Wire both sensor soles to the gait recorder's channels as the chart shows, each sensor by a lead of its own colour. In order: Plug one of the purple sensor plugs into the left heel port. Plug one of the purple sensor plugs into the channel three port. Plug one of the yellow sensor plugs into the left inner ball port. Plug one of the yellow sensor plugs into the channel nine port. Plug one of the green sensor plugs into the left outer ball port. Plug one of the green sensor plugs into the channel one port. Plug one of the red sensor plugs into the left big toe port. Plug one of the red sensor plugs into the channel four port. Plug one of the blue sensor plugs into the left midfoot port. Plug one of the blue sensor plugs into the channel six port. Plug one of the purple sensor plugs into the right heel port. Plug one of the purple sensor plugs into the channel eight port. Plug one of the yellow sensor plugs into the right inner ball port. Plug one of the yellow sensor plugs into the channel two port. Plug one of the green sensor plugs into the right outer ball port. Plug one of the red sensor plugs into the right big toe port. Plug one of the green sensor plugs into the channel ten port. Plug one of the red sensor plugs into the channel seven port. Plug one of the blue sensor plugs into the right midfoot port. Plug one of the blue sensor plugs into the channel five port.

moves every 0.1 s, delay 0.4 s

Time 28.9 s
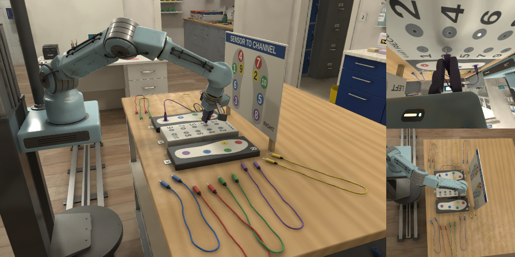C524 R509604507476592531421500438012e449527477

R503503496
hold
hold
hold
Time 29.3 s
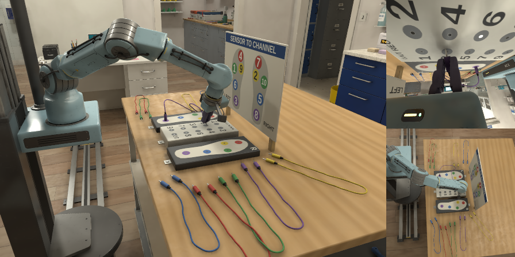C524 R509606507476592530422500438011e449527477

R500498499
R500494499499500500500
R499493498495500496500
R499495498489500491500
R498498497487500489500
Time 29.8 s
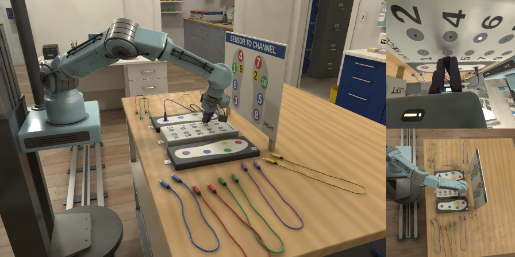C524 R510606507476593530421500438011e449527477

R498502497487500489500
R498504496486500489500
R498503498486500490500e494481512
R498503497486500490500
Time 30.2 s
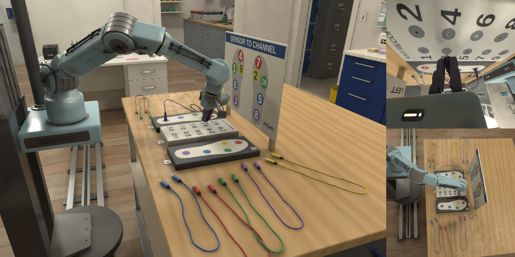C524 R509604506482596522421499438011e446521478

R498503497486500489500
R498502498486500489500
R498502498487500489500
R497503497487501489500
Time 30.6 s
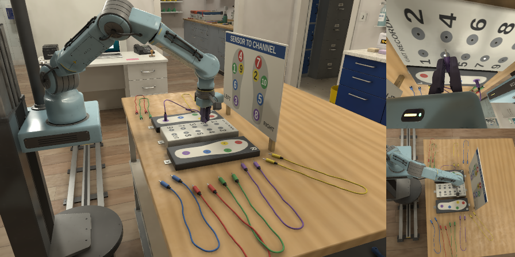C524 R509605504498600501421499438011e443512483

R497504497486501489500
R498504498486500490500
R498505498487500491500
R498504499492500494500
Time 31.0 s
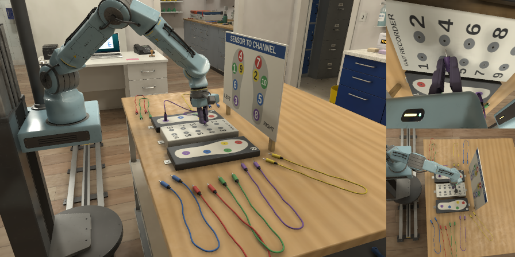C524 R508606503514597481421500439011e442504492

R499503500
R500502499
hold
hold
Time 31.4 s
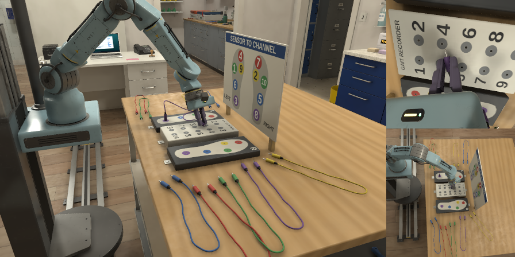C524 R507608502528588462421500439011e443500505

hold
R500500500500500500510
R500500500500500500506
hold
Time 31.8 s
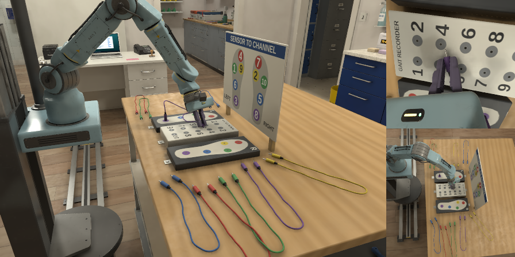C524 R507609502530587460421500439011e444500507

hold
R499500500497500498500
R498499500492500494500
R498499501488500491500
R498499500487500490500e506503519
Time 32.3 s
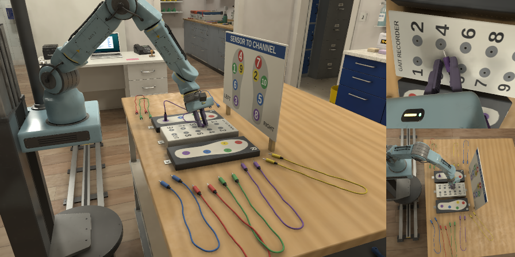C524 R507609502530587460421500439017e444500507

R499500500487500490500
R499500501487500490500
R499500502487500490500
R500499501487500490500
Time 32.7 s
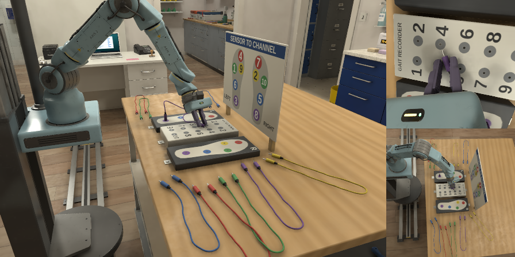C524 R506608502537579452421500439017e445500513

R500500500490500493500
R500503501495500497500
R500503500
R500503500500500500500
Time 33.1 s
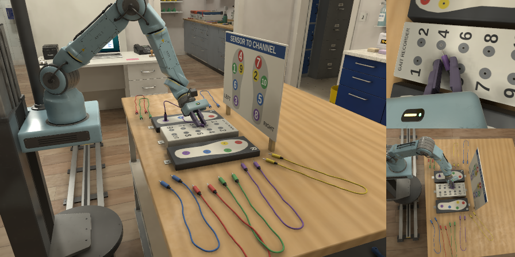C524 R505608502546565439421500439017e448503521

hold
hold
R500503500501500501483
hold
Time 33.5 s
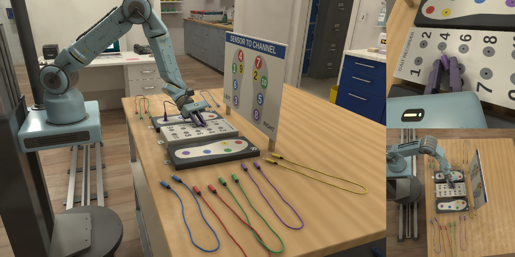C524 R505608502552553432420500439017e451506526

hold
hold
hold
hold
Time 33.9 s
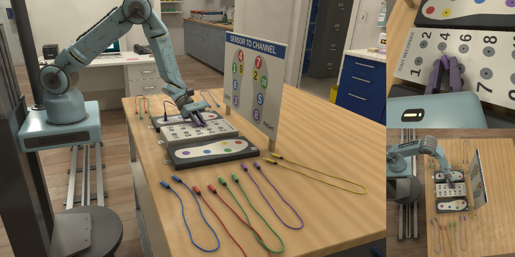C524 R505608502552552432420500439013e451506526

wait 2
R499498500504501504500
R499492500509502507500
R499487500513503509500
R499487501515504511500
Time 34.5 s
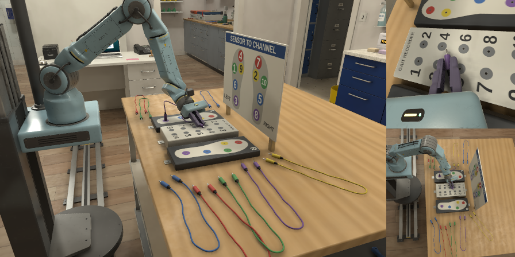C524 R505608502552552432420500439011e451506526

R499489502515504511500
R499489502516504510500
R499488502516504510500e486491474
R499488502516504510500e488494471
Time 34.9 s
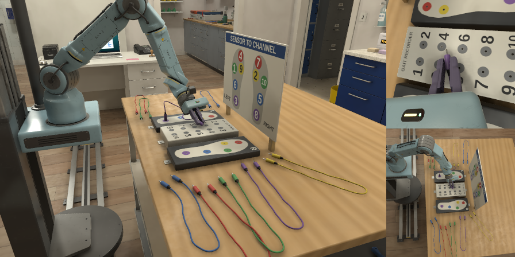C524 R505605502545564438419500442011e446501521

R499488502516504510500
R499488502517504509500
R499488502517504509500
R500488502516504509500
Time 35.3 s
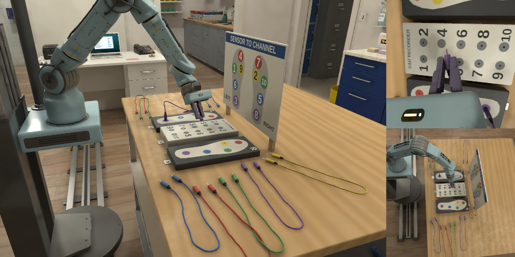C524 R504600503530583452416500447011e440495512

R501488502516504509500
R501488501517504509500
R503489501517504509500
R506492501517504509500
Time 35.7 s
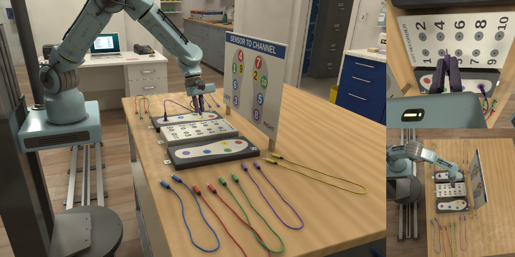C524 R504595504515595473413501451011e436495500

R507500501517504508500
R507507500518504508500
R505511500517504507500
R504512502517504507500
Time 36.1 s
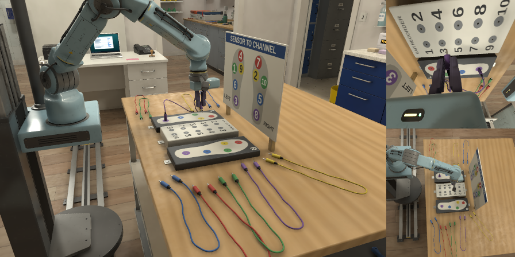C524 R505589505502600497410500457011e435499490

R503512502517504507500
R503512502517504506500
R502514501514503505500
R502514501510502504500
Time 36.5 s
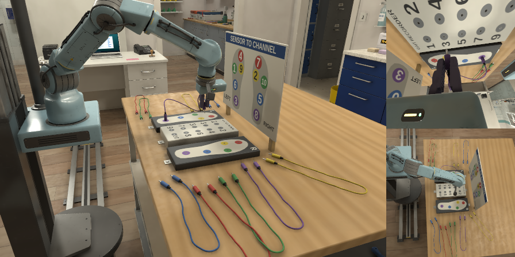C524 R508591506491597523408500462011e439509481

R502509501505502502500
hold
hold
hold
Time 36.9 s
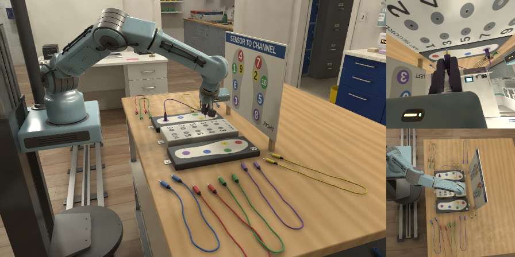C524 R509596506485588544406500467011e443521473

R500506500
R500511500
R500511500
R500508500
